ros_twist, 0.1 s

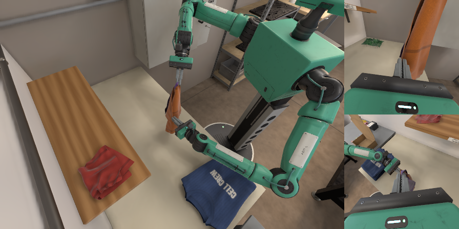R 574 -71 1221, 31 68 -67, 91 -42 0, 3. L 608 4 1018, 34 -93 -17, -94 -34 -1, 2. Base. Camera 818 473 1776, -22 -54 -81, -95 31 5

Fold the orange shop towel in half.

right_twist: {linear: {x: 0.000, y: 0.000, z: 0.000}, angular: {x: 0.00, y: 0.00, z: 0.00}}
right_gripper: {position: 0.001}
left_twist: {linear: {x: 0.050, y: 0.001, z: 0.007}, angular: {x: 0.00, y: 0.01, z: -0.37}}
left_gripper: {position: 0.001}
cmd_vel: {linear: {x: 0.000, y: 0.000}, angular: {z: 0.00}}
